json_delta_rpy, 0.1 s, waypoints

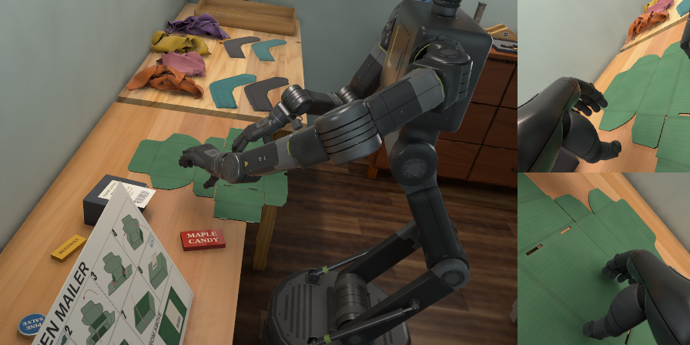R 395 -17 828, 0 0 -100, 96 27 0, 80, tips 15 -1 125, 21 94 125, 4 94 125, -13 95 122, -27 94 107. L 520 187 882, 31 -33 -89, -61 65 -45, 54, tips 15 -12 124, 21 -81 125, 4 -82 125, -12 -82 122, -28 -84 109. Base. Camera 359 1249 1580, 1 -85 -53, -99 -9 13

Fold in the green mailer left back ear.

{"right": {"position": {"x": -0.3, "y": -0.1, "z": -5.4}, "rotation": {"roll": -0.1, "pitch": 0.3, "yaw": -0.1}, "thumb": {"thumb_x": 0.1, "thumb_y": -0.2, "thumb_z": 0.0}, "index": {"index_x": 0.0, "index_y": 0.2, "index_z": 0.0}, "middle": {"middle_x": 0.1, "middle_y": 0.3, "middle_z": 0.0}, "ring": {"ring_x": 0.1, "ring_y": -0.1, "ring_z": -0.1}, "little": {"little_x": -0.3, "little_y": 1.8, "little_z": -0.8}}, "left": {"position": {"x": -1.5, "y": -2.2, "z": -0.3}, "rotation": {"roll": -2.8, "pitch": -2.6, "yaw": -5.2}, "thumb": {"thumb_x": 0.1, "thumb_y": 0.0, "thumb_z": 0.0}, "index": {"index_x": 0.0, "index_y": -0.2, "index_z": 0.0}, "middle": {"middle_x": 0.0, "middle_y": 0.3, "middle_z": 0.2}, "ring": {"ring_x": 0.0, "ring_y": 0.2, "ring_z": 0.0}}, "base": {"forward": 0.0, "left": -0.4, "turn_left": 0.0}}
